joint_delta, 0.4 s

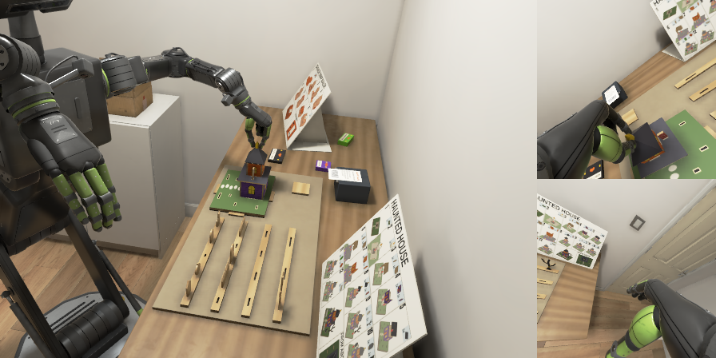R joints 101 45 -65 95 -107 97 -136, 534 -227 428, 0 0 -100, 100 0 0, 96, tips 15 -12 123, 21 106 124, 4 106 125, -13 107 122, -28 104 102. L joints 114 109 -113 123 58 -66 46, 357 498 194, 1 -2 -100, -90 -44 -1, 2, tips 15 -33 124, 16 -57 126, 6 -44 67, -9 -41 60, -21 -41 54. Torso joints 454. Base. Camera 1039 -524 806, -45 73 -52, 83 56 7

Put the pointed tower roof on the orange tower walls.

L498500496499496505503498t500492498i501508498m500500500r500500500l500500501 B500500500
